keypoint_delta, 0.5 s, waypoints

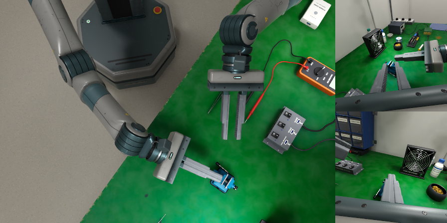R 133 793 4, 88 31 -37, -39 0 -92, 0. L 163 718 113, 0 50 -86, -100 0 0, 23. Camera 896, 0 97 23, 100 0 0

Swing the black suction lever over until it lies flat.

R500500500 L498618493499500500499500500
